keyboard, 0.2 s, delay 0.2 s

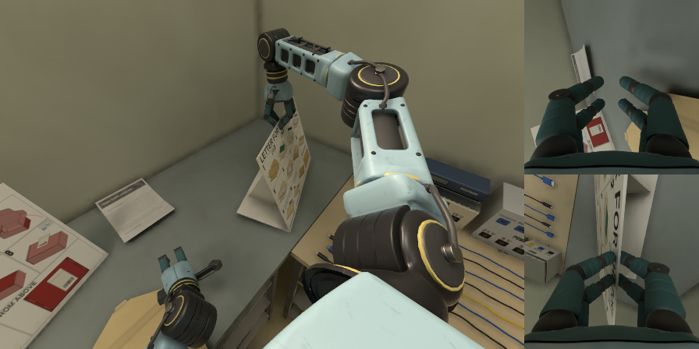R 64 336 613, 15 99 -5, -95 15 28, 0, tips 19 -1 129, 19 12 130, -19 11 130, -19 -2 128. L -221 541 244, -46 58 68, 32 82 -47, 20, tips 19 18 131, 19 -18 131, -19 -18 131, -19 18 131. Base. Head -49 42. Camera 1411, 0 68 74, 100 0 0

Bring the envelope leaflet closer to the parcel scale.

R> a7 f4 w2 l1
